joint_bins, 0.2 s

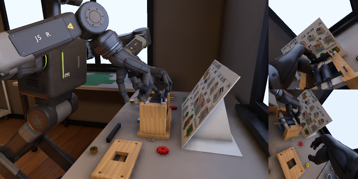R joints 91 69 -64 120 87 -74 19, 448 -245 220, 0 0 -100, 85 53 0, 26, tips 15 26 125, 24 67 125, 6 67 125, -10 40 66, -21 39 59. L joints 109 20 -107 119 36 -87 109, 507 7 157, 38 -3 -92, -92 -2 -38, 9, tips 15 -33 124, 23 -57 125, 6 -57 125, -10 -42 56, -22 -42 51. Torso joints 223. Base. Camera 573 -701 377, -25 93 -28, 97 25 -2

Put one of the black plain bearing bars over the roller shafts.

128 128 128 128 128 128 128 69 128 128 128 128 128 128 128 128 128 128 128 128 128 128 128 128 126 127 127 128 126 126 0 128 128 128 128 128 128 128 128 128 128 128 128 128 128 128 128 128 128 128
